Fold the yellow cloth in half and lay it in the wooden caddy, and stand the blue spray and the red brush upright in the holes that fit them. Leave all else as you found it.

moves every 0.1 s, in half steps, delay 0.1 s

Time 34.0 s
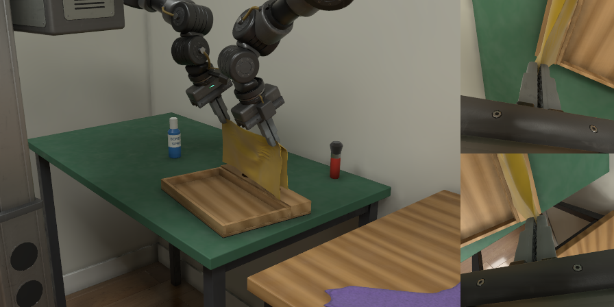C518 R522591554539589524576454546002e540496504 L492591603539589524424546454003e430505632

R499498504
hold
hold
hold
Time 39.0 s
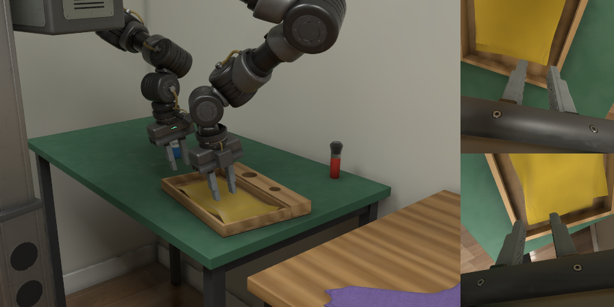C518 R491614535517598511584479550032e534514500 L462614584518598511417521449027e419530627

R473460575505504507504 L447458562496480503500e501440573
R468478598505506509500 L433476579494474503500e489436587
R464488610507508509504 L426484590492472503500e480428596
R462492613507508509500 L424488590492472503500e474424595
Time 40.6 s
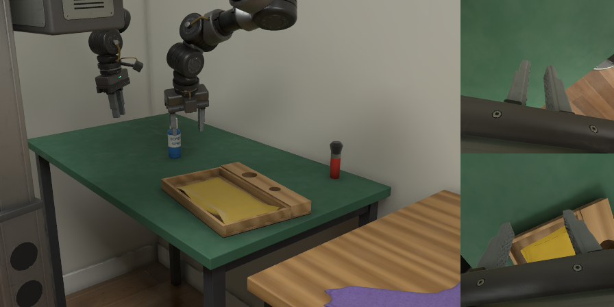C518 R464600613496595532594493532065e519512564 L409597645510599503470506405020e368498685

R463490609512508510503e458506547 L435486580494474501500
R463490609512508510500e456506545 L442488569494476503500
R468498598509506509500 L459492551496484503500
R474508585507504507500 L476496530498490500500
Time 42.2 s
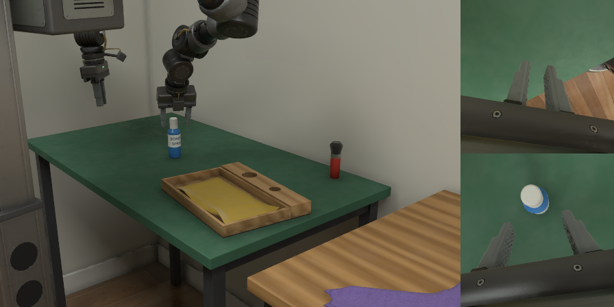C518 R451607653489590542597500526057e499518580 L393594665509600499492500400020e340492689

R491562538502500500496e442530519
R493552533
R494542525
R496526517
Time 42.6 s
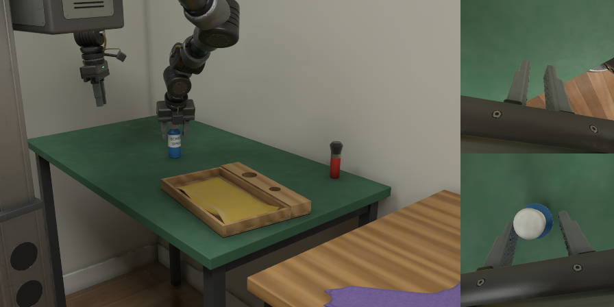C518 R450619660489590543597500526053e488524584 L393594665509600499492500400020e340492689

R497516508
hold
R500502500
hold
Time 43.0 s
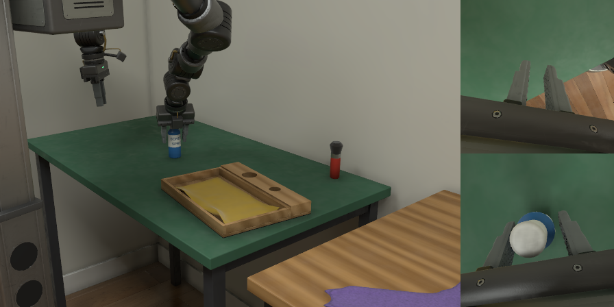C518 R449622661489590543597500526053e484526585 L393594665509600499492500400020e340492689

R500500500500502500479
hold
hold
hold
hold
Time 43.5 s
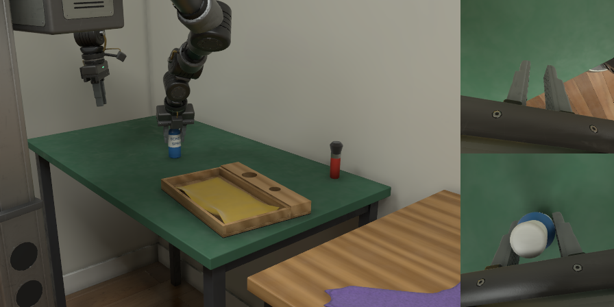C518 R449622662489590543597500525039e483526585 L393594665509600499492500400020e340492689

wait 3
R500490500
R502478498
R509460491
R519450479
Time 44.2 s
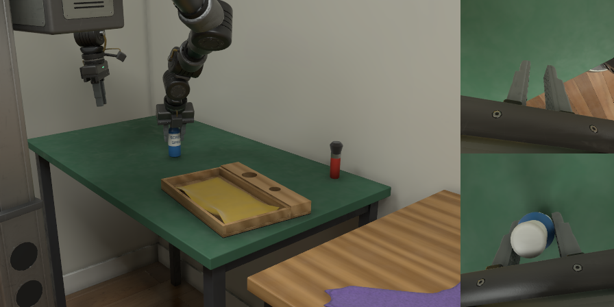C518 R449620662489590543597500525038e485526585 L393594665509600499492500400020e340492689

R537448460
R554454441e589468461
R570462425e597468445
R575466418e594468438
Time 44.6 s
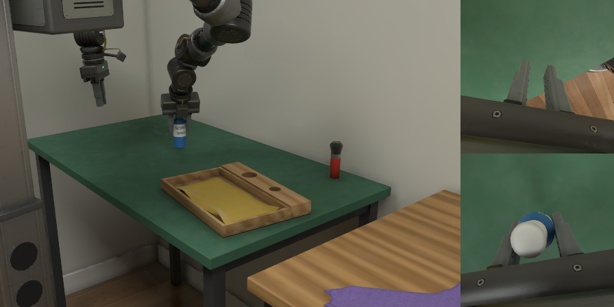C518 R456611655489590543597500525038e498520580 L393594665509600499492500400020e340492689

R576470414
R576470414
R576476414
R576482414e568474415
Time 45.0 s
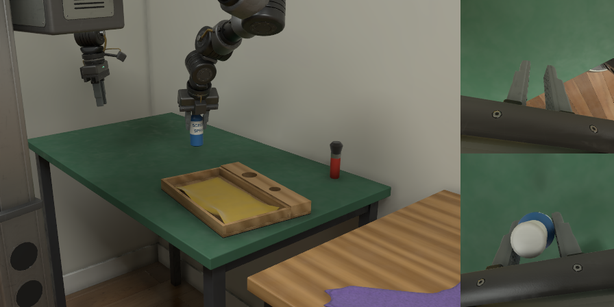C518 R471605638489590543597500525038e516515566 L393594665509600499492500400020e340492689

R578494414498498500500
R578500414
R578508414
R578510412e540486401
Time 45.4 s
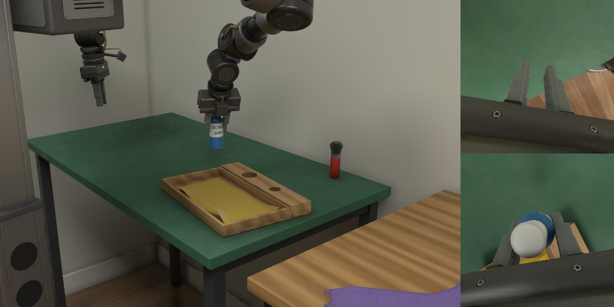C518 R488603620489590542597500525038e531510544 L393594665509600499492500400020e340492689

R576512412e533484406
R571512419e525486411
R559520433e516496429
R545528451e507504450
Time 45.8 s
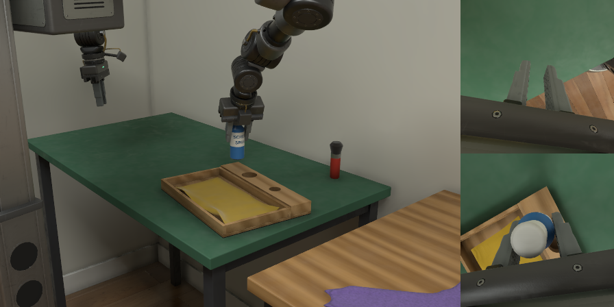C518 R501605605489590542597500525038e535508530 L393594665509600499492500400020e340492689

R526528472
R514522486
hold
hold
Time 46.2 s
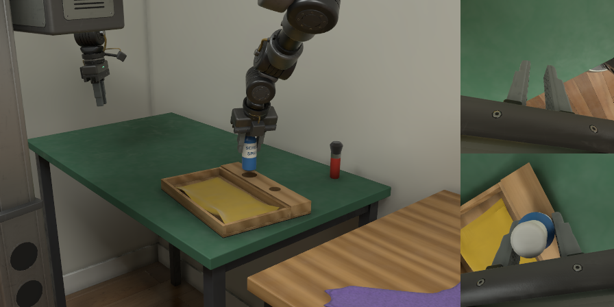C518 R507610598489590542597500525038e536509523 L393594665509600499492500400020e340492689

hold
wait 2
R500502500
R500506500
R498512500
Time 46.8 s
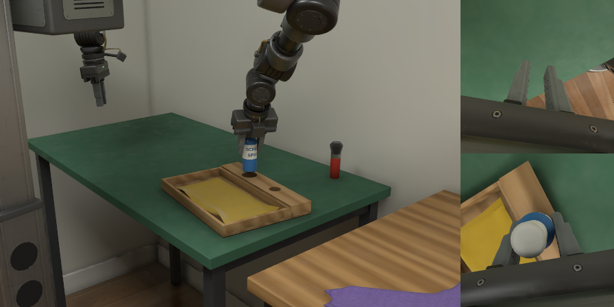C518 R507610598489590542597500525038e536509523 L393594665509600499492500400020e340492689

R498518502
R500522500
R502526500
R500526498
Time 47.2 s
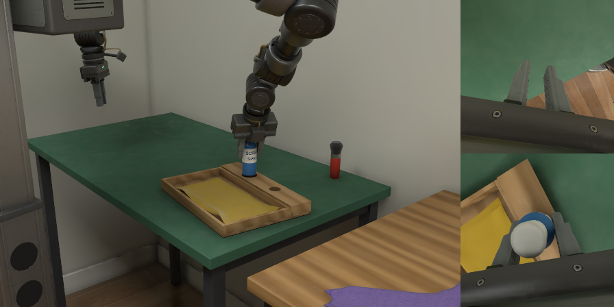C518 R507614598489590542597500526038e535512524 L393594665509600499492500400020e340492689

R500526500
R500522498
R500516500
R500508500
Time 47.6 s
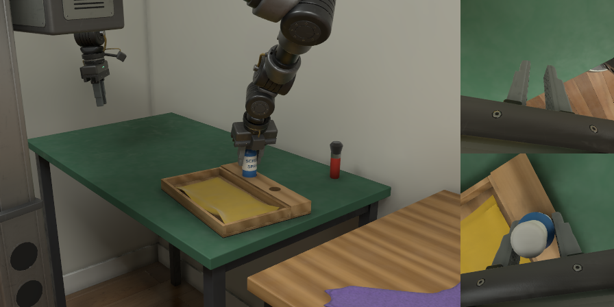C518 R507619598489590542597500525038e533515524 L393594665509600499492500400020e340492689

hold
hold
R500500500500500500525
hold
hold
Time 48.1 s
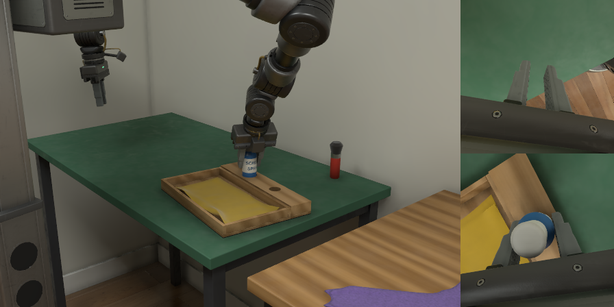C518 R507620598489590542597500525038e533516525 L393594665509600499492500400020e340492689

hold
hold
hold
R500498498
R501490496
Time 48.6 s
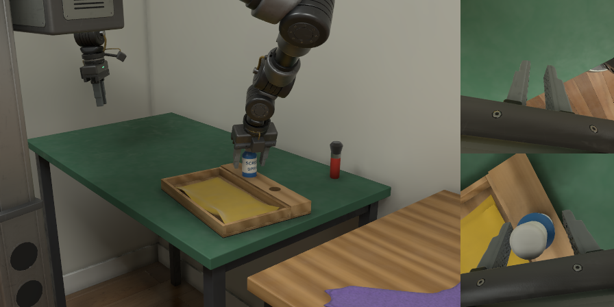C518 R507620598489590542597500525063e533516525 L393594665509600499492500400020e340492689

R502480490
R505460479
R507442467e522452460
R516426455500502500500
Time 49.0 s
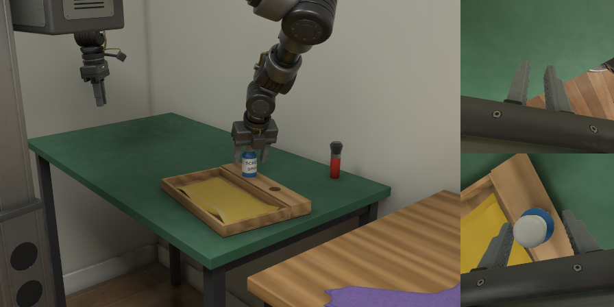C518 R507616596489590542597500526063e535513522 L393594665509600499492500400020e340492689

R521422450502506500500
R532432459504512499500
R543450473504520499497
R555466490506530499500
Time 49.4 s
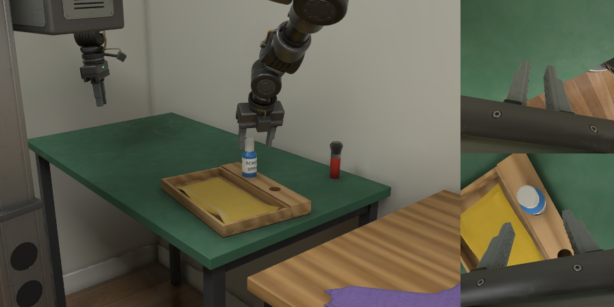C518 R511602587491589544598499522063e539503510 L393594665509600499492500400020e340492689

R563478501508536501500
R568484506510538499500
R568484508510540499500
R568486506510538499500e500494484
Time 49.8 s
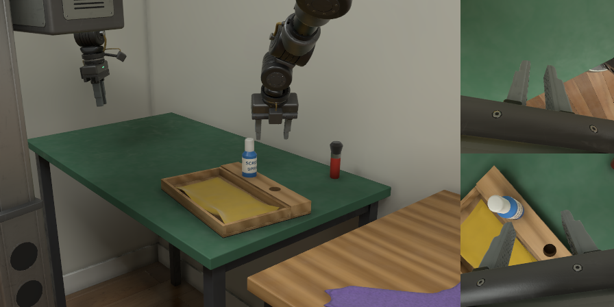C518 R523596587501587549600499499060e539500502 L393594665509600499492500400020e340492689

R572486508510536499500e501494490
R580498510508530499500
R589510517508526499500
R601524524506520499500
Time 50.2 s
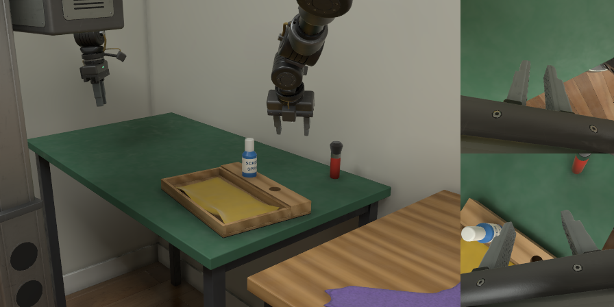C518 R537594588514584553597499475060e539500500 L393594665509600499492500400020e340492689

R601530528504514499500
R589538527502510500500e497522547
R569542526502508500500e495524551
R542534522
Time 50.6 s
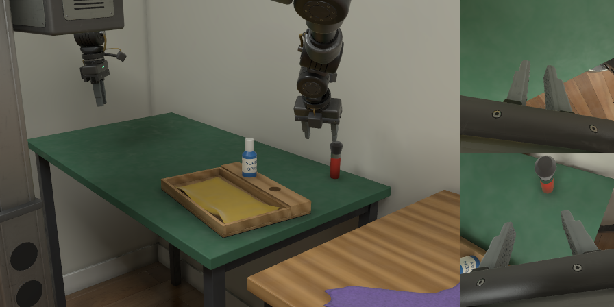C518 R557600593520582553594500465060e538504506 L393594665509600499492500400020e340492689

R520526515
R505512507
R498506502
hold
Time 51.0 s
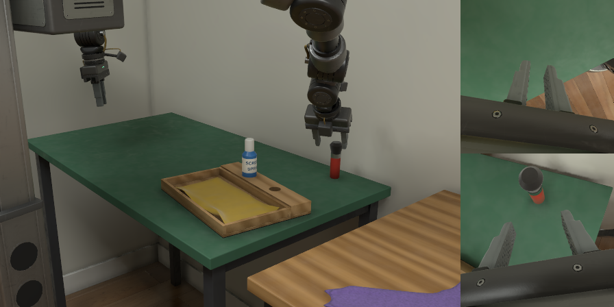C518 R562606597521582553593500463060e537507513 L393594665509600499492500400020e340492689

hold
hold
R503508508500500500496
R509516517500500500492
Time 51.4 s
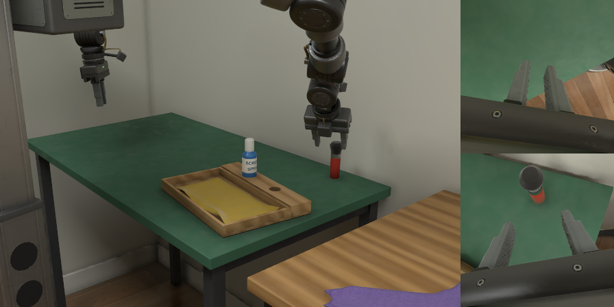C518 R562606597521582553593500463060e537507513 L393594665509600499492500400020e340492689

R513530530
R516540540500500500497
R517548544
R519550546500500500496
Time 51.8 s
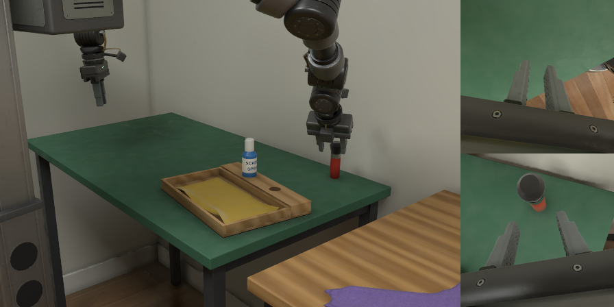C518 R565612603521582553593500463049e535512520 L393594665509600499492500400020e340492689

R519546544
R516542538500500498497
R513534532
R510526525
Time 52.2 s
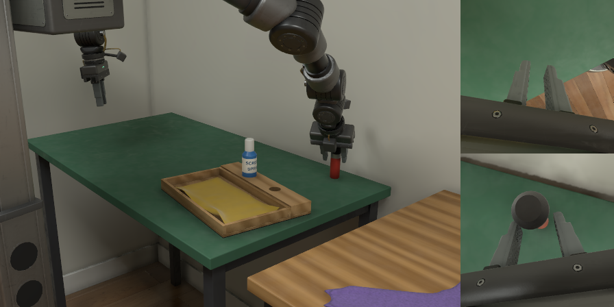C518 R568621611521582553593500463042e529521533 L393594665509600499492500400020e340492689

R509516517
R505510509
R503504504
hold
